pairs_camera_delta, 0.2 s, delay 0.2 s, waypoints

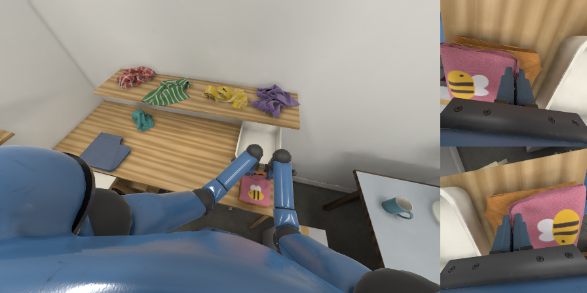R 276 175 850, 0 57 82, -22 80 -55, 8. L 158 153 866, 0 57 82, 22 -80 55, 8. Base. Camera 1691, 0 -57 -82

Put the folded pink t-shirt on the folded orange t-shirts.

R: position x=+4 y=+0 z=+30 rotation rx=-1.5 ry=-0.4 rz=+0.3 grip=-2 | L: position x=+4 y=+1 z=+30 rotation rx=-2.0 ry=-0.4 rz=+0.3 grip=-2 | base forward=+0 left=+1 turn_left=+0.0
